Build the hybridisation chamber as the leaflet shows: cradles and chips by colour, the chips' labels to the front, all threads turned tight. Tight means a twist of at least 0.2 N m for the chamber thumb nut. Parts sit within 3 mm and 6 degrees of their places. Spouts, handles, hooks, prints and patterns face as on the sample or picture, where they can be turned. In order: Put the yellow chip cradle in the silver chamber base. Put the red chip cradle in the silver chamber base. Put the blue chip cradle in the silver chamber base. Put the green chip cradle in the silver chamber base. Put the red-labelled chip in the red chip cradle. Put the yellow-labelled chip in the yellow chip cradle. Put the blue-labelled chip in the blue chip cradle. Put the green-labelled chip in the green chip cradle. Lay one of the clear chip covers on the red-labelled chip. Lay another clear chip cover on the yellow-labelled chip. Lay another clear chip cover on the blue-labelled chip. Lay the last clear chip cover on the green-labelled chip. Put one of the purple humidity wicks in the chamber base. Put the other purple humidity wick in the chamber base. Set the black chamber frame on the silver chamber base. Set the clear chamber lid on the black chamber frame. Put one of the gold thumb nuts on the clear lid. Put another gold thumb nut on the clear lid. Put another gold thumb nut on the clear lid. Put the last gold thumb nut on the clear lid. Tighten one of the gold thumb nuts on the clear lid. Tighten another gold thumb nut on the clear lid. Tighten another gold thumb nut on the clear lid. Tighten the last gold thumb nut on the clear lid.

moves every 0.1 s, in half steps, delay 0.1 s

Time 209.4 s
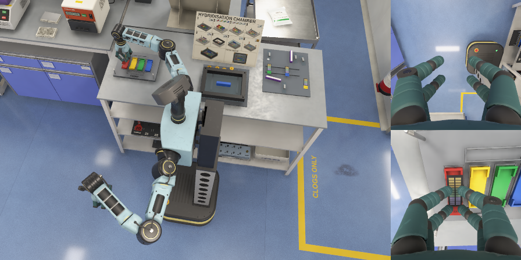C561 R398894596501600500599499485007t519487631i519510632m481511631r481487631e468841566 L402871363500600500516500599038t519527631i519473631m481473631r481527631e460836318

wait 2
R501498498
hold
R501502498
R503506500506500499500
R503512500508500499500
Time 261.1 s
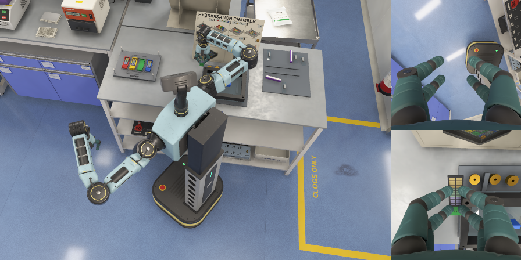C561 R516886589501600500599499488007t519488631i519512631m481511631r481488631e578826541 L376871425500600500563500578038t519527631i519473631m481473631r481527631e404836357

R362500503
R361500505
R362500503
R362498503
R361498505e376540554
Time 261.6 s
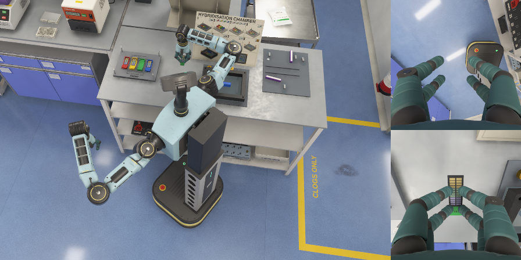C561 R486886591500600500599500488007t519488631i519512631m481511631r481488631e559837560 L376871425500600500563500578038t519527631i519473631m481473631r481527631e404836357

R361498505e372528543
R361498505e367520532
R364498504
R364498504
R362500506
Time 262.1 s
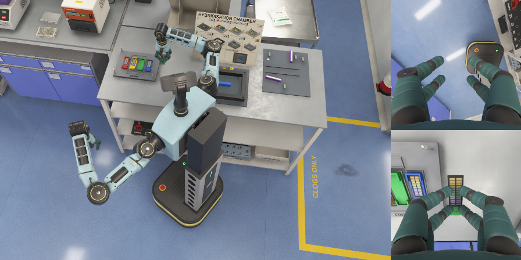C561 R456886592500600499599499488007t519488631i519512631m481511631r481488631e531843569 L376871425500600500563500578038t519527631i519473631m481473631r481527631e404836357

R362502506
R365506505
R381522505
R404540505
R441548505
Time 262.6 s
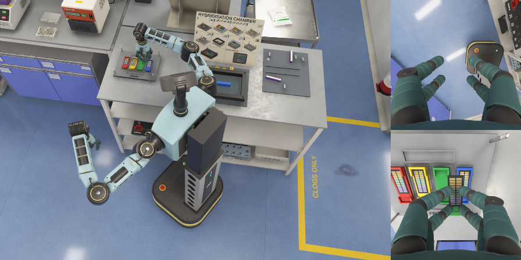C561 R425889593501600499599499488007t519488631i519512631m481511631r481488631e496843563 L376871425500600500563500578038t519527631i519473631m481473631r481527631e404836357

R472546504
R495532504
hold
hold
hold
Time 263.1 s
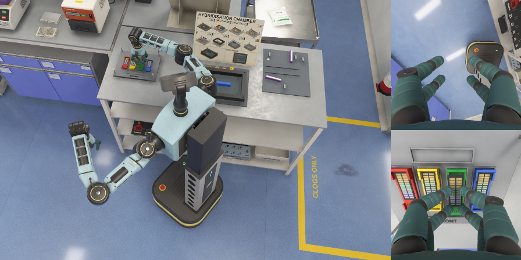C561 R422896593500600500599500488007t519488631i519512631m481511631r481488631e491845561 L376871425500600500563500578038t519527631i519473631m481473631r481527631e404836357

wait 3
R506498499
hold
hold
R504500501
hold
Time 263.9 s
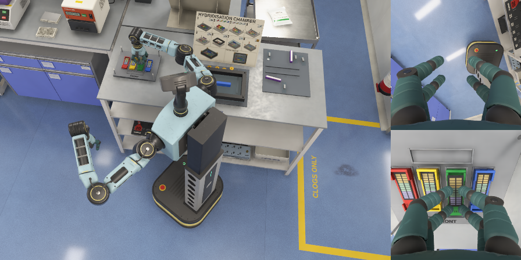C561 R422896593500600500599500488007t519488631i519512631m481511631r481488631e492845561 L376871425500600500563500578038t519527631i519473631m481473631r481527631e404836357

hold
hold
R503504500506502499500
R501510498508502499500
R503514500508500499500
R503514500506500499500
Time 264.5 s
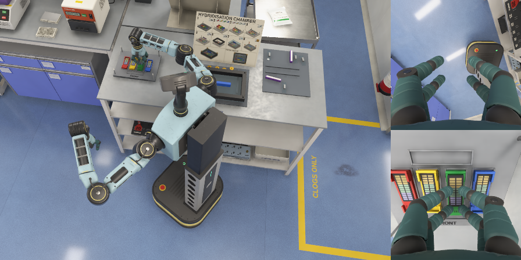C561 R422897593500600502599500487007t519488631i519512631m481511631r481488631e492845561 L376871425500600500563500578038t519527631i519473631m481473631r481527631e404836357

R504510498
R504506495
R502504497497500500500
R501504498494500501500
R503508500493500502500
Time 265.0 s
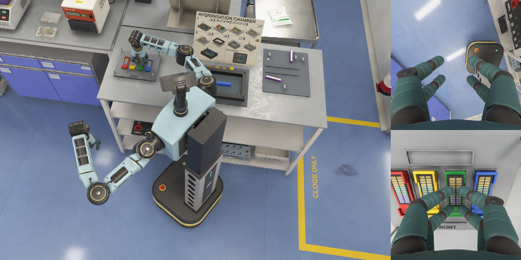C561 R422899593501600504599500487007t519488631i519512631m481511631r481488631e493846562 L376871425500600500563500578038t519527631i519473631m481473631r481527631e404836357

R503512502493500502500
hold
R503504500497500500500
hold
hold
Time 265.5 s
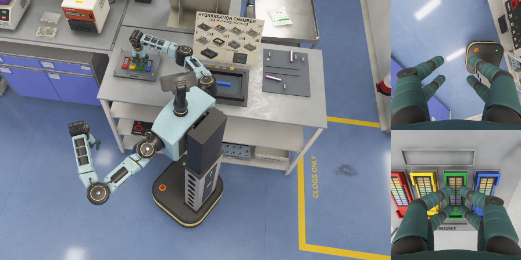C561 R422901593500600500599500487007t519488631i519512631m481511631r481488631e492847561 L376871425500600500563500578038t519527631i519473631m481473631r481527631e404836357

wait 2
Rt500503499i500495498m500495498r500505498
Rt500499500i500500499m500500499r500500499
Rt500496500i500504500m500504500r500497500
Ri500505500m500505500r500496500
Rr500496501
hold
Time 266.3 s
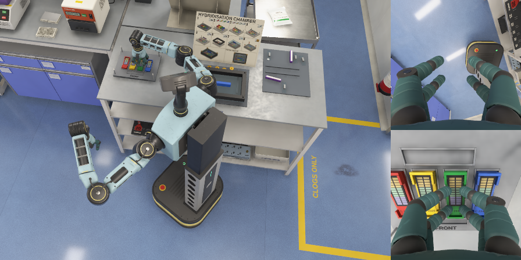C561 R422901593500600500599500487013t519485631i519514631m481514631r481486631e492847561 L376871425500600500563500578038t519527631i519473631m481473631r481527631e404836357

Rm500501500
hold
R503498500
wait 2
R503486500t500499500m500501500r500499500
R503470500
R503446500
R503426500
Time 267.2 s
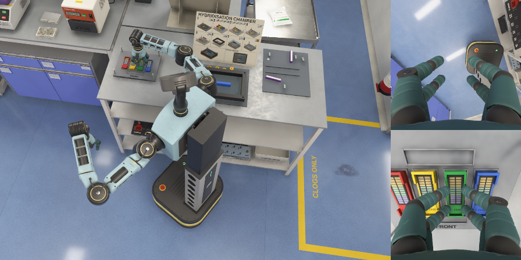C561 R422899593500600500599500487017t519483631i519516631m481517631r481483631e492846561 L376871425500600500563500578038t519527631i519473631m481473631r481527631e404836357

R503416500
R503418500
hold
R502478497
R502498497
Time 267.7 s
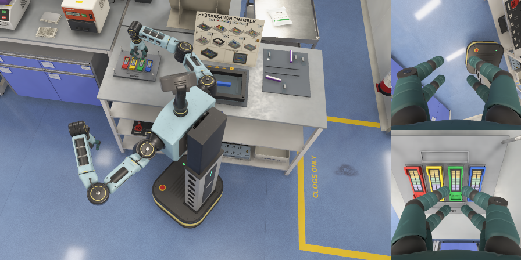C561 R422884593500600500599500487017t519483631i519517631m481517631r481483631e491840562 L376871425500600500563500578038t519527631i519473631m481473631r481527631e404836357

hold
hold
R503500500
hold
hold
B497498500
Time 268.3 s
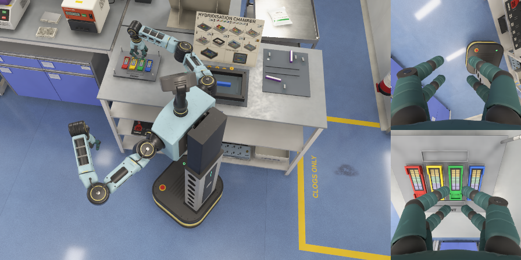C561 R422883593500600500599500487017t519483631i519517631m481517631r481483631e491839561 L376871425500600500563500578038t519527631i519473631m481473631r481527631e404836357

B489493500
B478486500
B467479500
B458473500
B452470500
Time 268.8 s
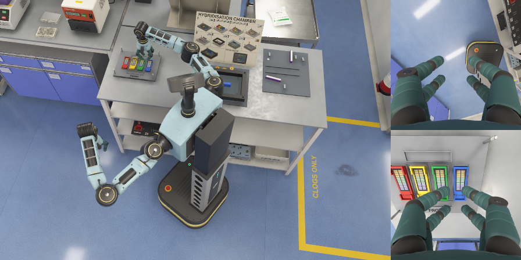C561 R435884592500600500599500488017t519483631i519517631m481517631r481483631e502840561 L388871424500600500563500578038t519527631i519473631m481473631r481527631e415837356

B449468500
B450468500
B453470500
B459474500
B466479500
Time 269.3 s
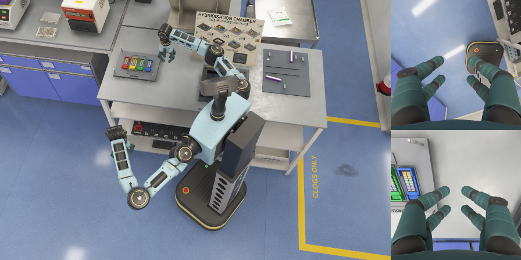C561 R467883588500600500599500487017t519483631i519517631m481517631r481483631e533839557 L421871420500600500563500578038t519527631i519473631m481473631r481527631e446836352

B477485500
B488492500
hold
hold
hold
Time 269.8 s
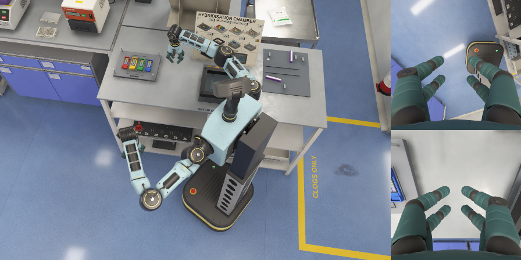C561 R477884587500600500599500488017t519483631i519517631m481517631r481483631e546839555 L431871419500600500563500578038t519527631i519473631m481473631r481527631e459836351

hold
hold
hold
hold
hold
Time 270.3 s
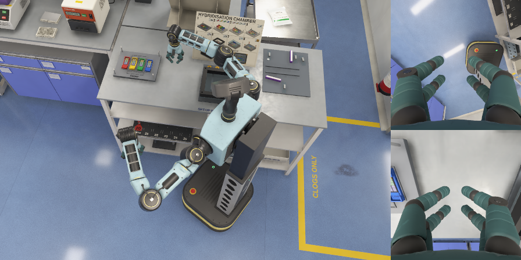C561 R477883587500600500599500487017t519483631i519517631m481517631r481483631e546839555 L431871419500600500563500578038t519527631i519473631m481473631r481527631e459836351

hold
hold
R507498498
R520500497
R536500495
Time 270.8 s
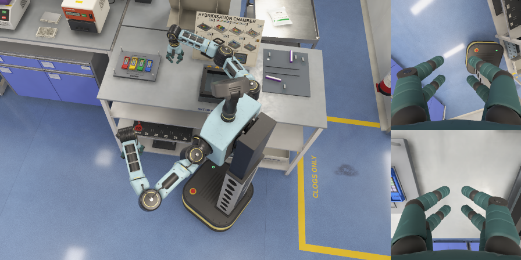C561 R477883587500600500599500488017t519483631i519517631m481517631r481483631e546839555 L431871419500600500563500578038t519527631i519473631m481473631r481527631e459836351

R566500492
R592498487
R615498484500498500500
R629496480
R636498480498496499500
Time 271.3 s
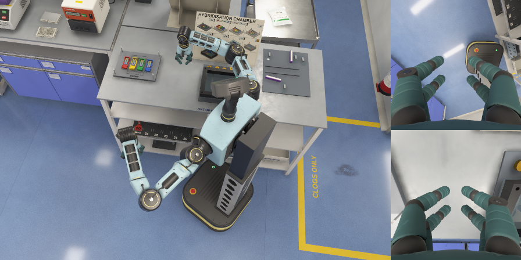C561 R496883584499600501599501488017t519483631i519517631m481517631r481483631e569843562 L431871419500600500563500578038t519527631i519473631m481473631r481527631e459836351

R639496480
R639496483497496498500
R639494483
R639494485498496499500
R638492487498496499500
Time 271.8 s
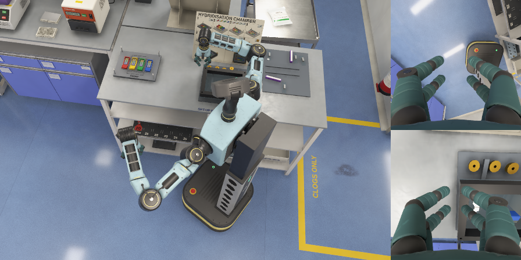C561 R522883581499600501600501491017t519483631i519517631m481517631r481483631e593842561 L431871419500600500563500578038t519527631i519473631m481473631r481527631e459836351

R638488490498496499500
R638488490498496499500
R639486493498496499500
R639486493498496499500
R639488493498496499500e592460409
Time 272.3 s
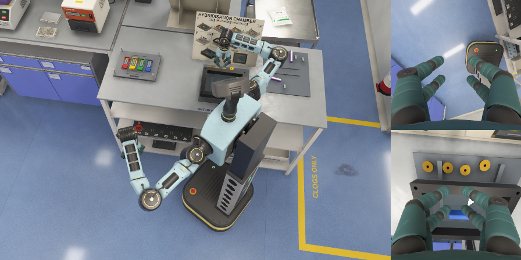C561 R551881579499600501600501494017t519483631i519517631m481517631r481483631e619834549 L431871419500600500563500578038t519527631i519473631m481473631r481527631e459836351

R637492491498496499500
R638496490498496499500
R638500490498496499500
R638502487498496499500
R637504486498496499500e542484401
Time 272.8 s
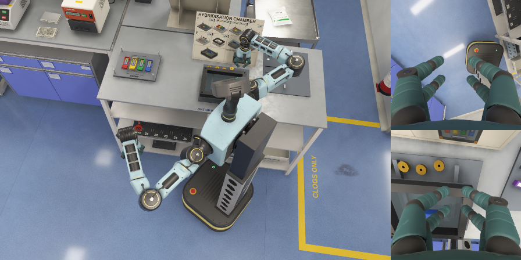C561 R581880578499600500600501497017t519483631i519517631m481517631r481483631e637825529 L431871419500600500563500578038t519527631i519473631m481473631r481527631e459836351

R635506485501496498500e534494405
R635508485501494498500e527500412
R637508486
R638510487498496499500
R637510491498496499500
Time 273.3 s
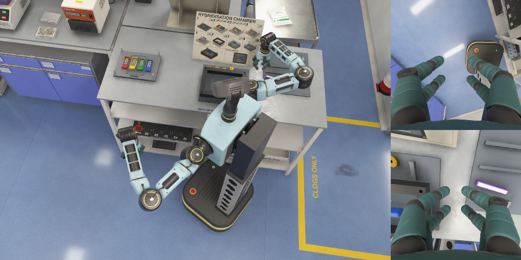C561 R610882575499600500600501500017t519483631i519517631m481517631r481483631e644824508 L431871419500600500563500578038t519527631i519473631m481473631r481527631e459836351

R636512500
R632512515501496498500e504512485
R627512531501496498500e502514511
R610510561500496497500e496516552
R588508589500496497500
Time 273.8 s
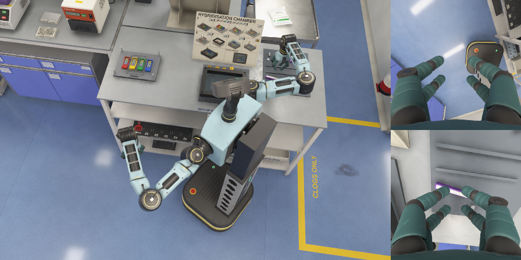C561 R638884578499600500600501503017t519483631i519517631m481517631r481483631e646825501 L431871419500600500563500578038t519527631i519473631m481473631r481527631e459836351

R556506615500496497500
R526506628502496497500
R491504631502496497500
R462504627502496497500
R433506618
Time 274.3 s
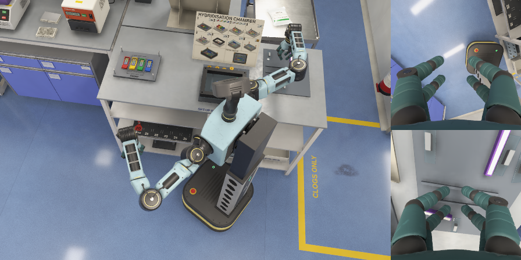C561 R647885602499600499600501506017t519483631i519517631m481517631r481483631e640828524 L431871419500600500563500578038t519527631i519473631m481473631r481527631e459836351

R417514605501496498500
R423536582
R439556557
R461560531
R482550514
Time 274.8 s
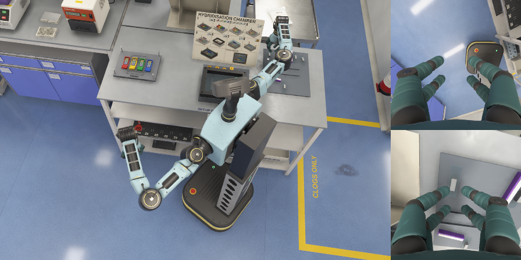C561 R633892620500600499600501508017t519483631i519517631m481517631r481483631e625833544 L431871419500600500563500578038t519527631i519473631m481473631r481527631e459836351

R493530502503500500500
R497514500
hold
hold
hold
hold
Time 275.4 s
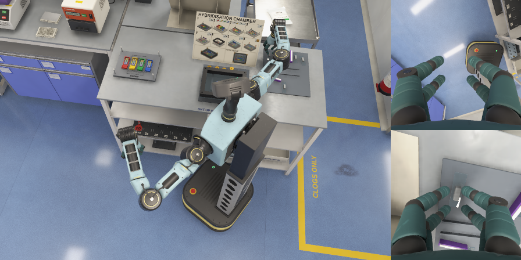C561 R631898622500600500600500508017t519483631i519517631m481517631r481483631e623834546 L431871419500600500563500578038t519527631i519473631m481473631r481527631e459836351

hold
R498496496
hold
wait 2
R504508495500508500500
R506518495500518500500
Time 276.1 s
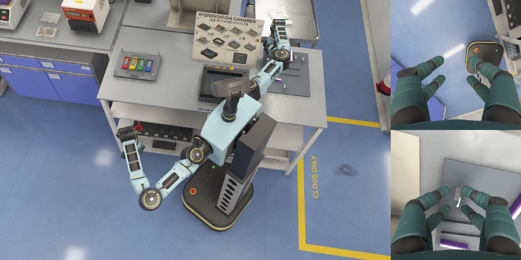C561 R631898622500600500600500508017t519483631i519517631m481517631r481483631e624834546 L431871419500600500563500578038t519527631i519473631m481473631r481527631e459836351

R506528495500530500500
R505534496500534500500
R502532497500526500500
R502526497
R502516497
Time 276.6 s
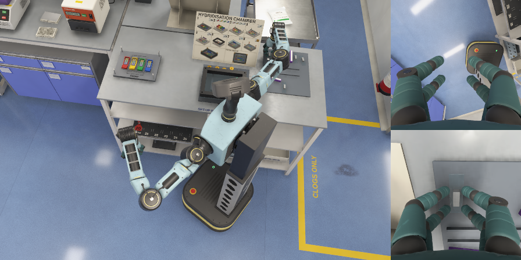C561 R632904621500600499599500489017t519483631i519517631m481517631r481483631e623835547 L431871419500600500563500578038t519527631i519473631m481473631r481527631e459836351

hold
hold
Rt500504500i500496500m500495500r500505500
hold
Rt500504500i500496500m500495500r500505500
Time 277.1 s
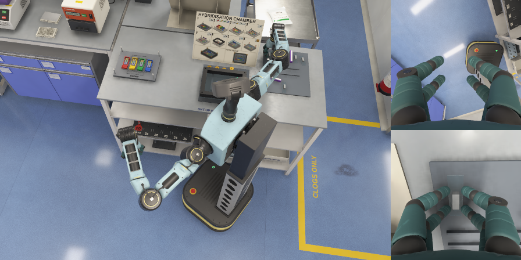C561 R632906621500600500599500488015t519485631i519515631m481516631r481484631e622835547 L431871419500600500563500578038t519527631i519473631m481473631r481527631e459836351

Rt500504500i500495500m500501500r500499500
Rt500504500
Rt500500501i500498500
Rt500502499i500496498m500493498r500507498
Rt500505497i500492496m500489496r500512496
hold
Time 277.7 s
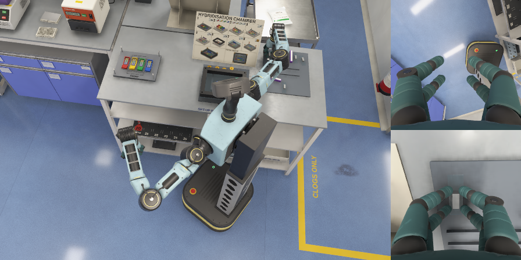C561 R632905621500600500599500488008t519488631i519512631m481515631r481485631e623835547 L431871419500600500563500578038t519527631i519473631m481473631r481527631e459836351

Rt500505498i500492497m500492497
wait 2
R501490498
R501478498
R501456498
R502436497
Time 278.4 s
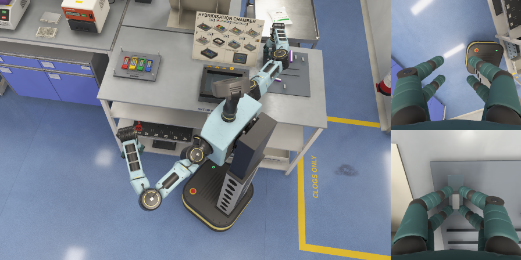C561 R632904621500600499599500488008t519488631i519512631m481512631r481488631e623835547 L431871419500600500563500578038t519527631i519473631m481473631r481527631e459836351

R509410492
R522396481e523490477
R551410463e533486463
R578438441e547486445
R588464414500500500500
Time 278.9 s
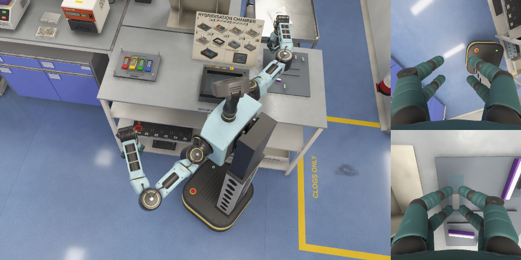C561 R635887619500600500599500488008t519488631i519512631m481512631r481488631e627832543 L431871419500600500563500578038t519527631i519473631m481473631r481527631e459836351

R580482392
R557490375
R535492365
R514494360
R493494361e536492364
